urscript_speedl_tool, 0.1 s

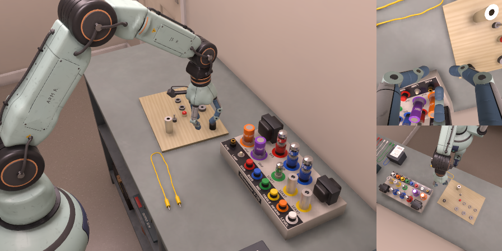R 10 806 951, 1 100 0, 46 -1 89, 42, tips 0 -29 146, 25 14 147, -25 15 147. Base. Camera 951, -3 66 75, 100 4 0

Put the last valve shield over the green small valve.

speedl(in_tool([0.224, 0.062, 0.014, -0.05, 0.01, -0.42]), a=5)
rq_move(180)
set_thumb([0.000, 0.000, 0.000])
set_index([0.000, 0.000, 0.000])
set_middle([0.000, 0.000, 0.000])
set_base([0.000, 0.000, 0.00])
